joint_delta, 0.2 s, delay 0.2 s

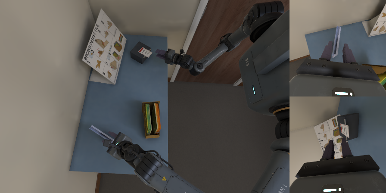R joints -12 27 -37 114 71 -30 -84, 450 -334 964, 82 -49 -31, -26 16 -95, 26. L joints 93 54 -109 91 -25 -5 -83, 683 260 1089, 65 -35 -67, -47 -88 0, 36. Torso joints 519. Base. Camera 529 342 1828, 0 -38 -93, -100 -5 2

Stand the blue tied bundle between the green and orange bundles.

L481457503447512510499500
